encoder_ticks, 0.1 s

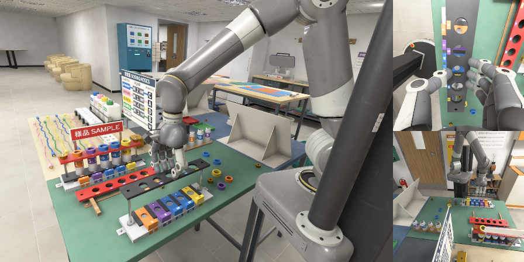R joints -58 15 1 116 -16 56 24, 302 399 965, 2 1 -100, 93 36 2, 33, tips 0 -26 176, 30 30 178, 0 30 178, -30 30 178. Torso joints 725. Base. Camera -275 549 1347, 86 -35 -37, -35 -94 8
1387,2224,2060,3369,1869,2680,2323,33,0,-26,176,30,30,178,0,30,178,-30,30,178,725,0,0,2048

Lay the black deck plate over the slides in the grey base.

1388,2228,2060,3372,1871,2671,2326,18,0,-1,165,30,16,174,0,16,174,-30,14,174,725,0,0,2048
